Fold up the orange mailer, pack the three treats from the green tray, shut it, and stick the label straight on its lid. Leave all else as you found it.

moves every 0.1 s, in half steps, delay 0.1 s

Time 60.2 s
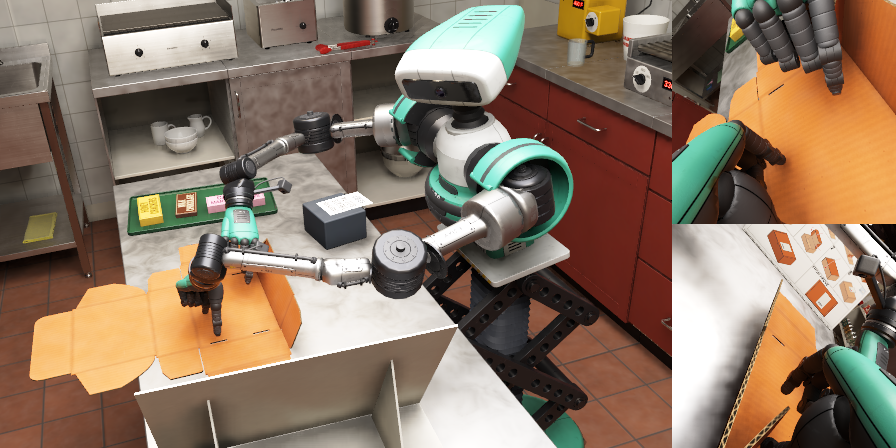C528 R442700576486597479524483404029t514516624i515578625m506543574r490540566l479539560e476665683 L427707548498600500547501412048t512497625i514413628m506455563r490457556l478458551e518666520

R490500502497500503500t502501500
R474490509486502513500
R461486521478506514500t502500500
R454486529475508507500t501499500
R451488539474510500500
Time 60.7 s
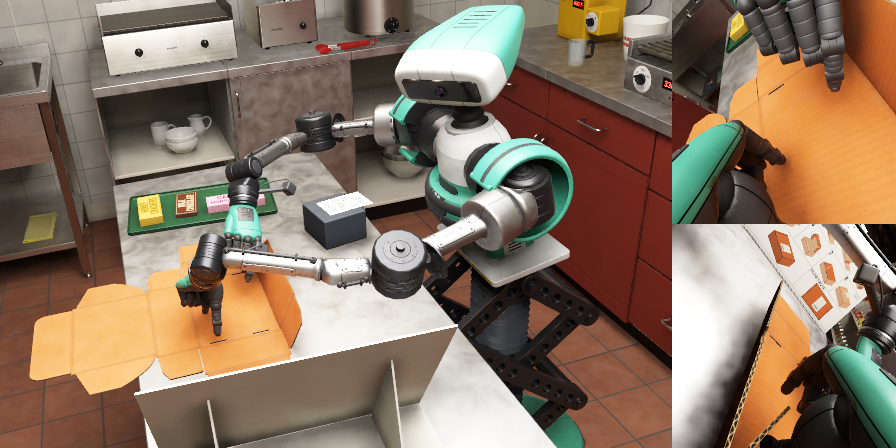C528 R440698578479594473524478406028t515518624i515578625m506543574r490540566l479539560e477666687 L427707548498600500547501412048t512497625i514413628m506455563r490457556l478458551e518666520

R453488547475512498500t500499500
R462486552477514497500t500499500e531508550
R472482551481516495500e531498552
R485474546485516496500
R496466537492512497500
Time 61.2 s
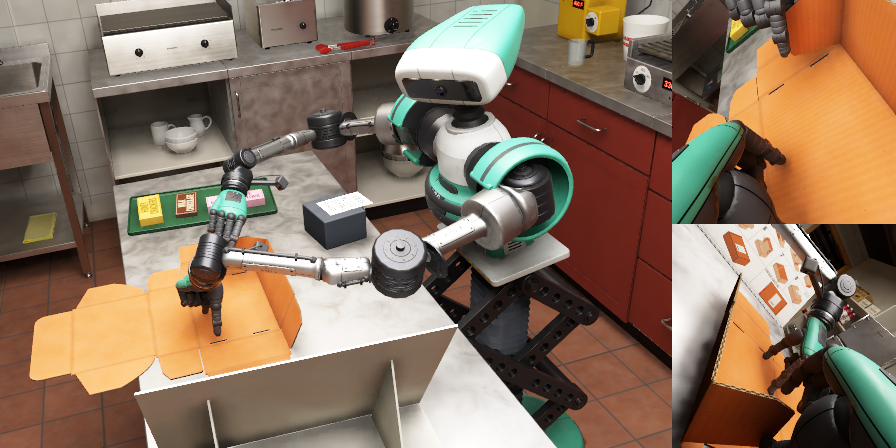C528 R431693590475586455513457410029t515516624i515578625m506543574r490540566l479539560e485669700 L427707548498600500547501412048t512498625i514413628m506455563r490457556l478458551e518666520

R502454525497506499500
R506444513
R495456509502506495500t500506500i500495500
R473482508503518488500t500511500i500489500
R453506507506528484500t500512500i500488500
